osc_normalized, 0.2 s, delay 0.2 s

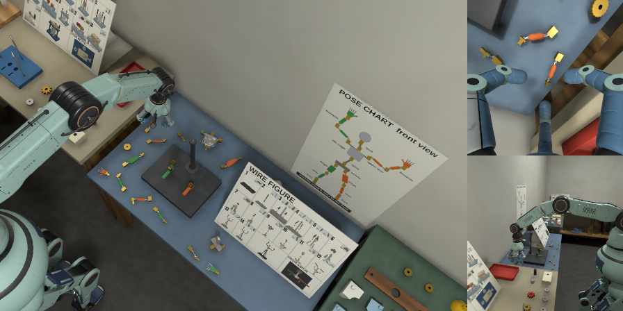R 632 -36 750, -3 12 -99, 2 99 12, 54, tips 0 -35 136, 31 18 137, -31 18 137. Base. Camera 17 -648 2192, 41 18 -89, 56 -82 9

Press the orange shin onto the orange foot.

[0.006, 0.004, -0.004, -0.014, 0.003, 0.024, 0.23, 0.000, 0.000, 0.000, 0.000, 0.000, 0.000, 0.000, 0.000, 0.000, 0.000, 0.000, 0.000]
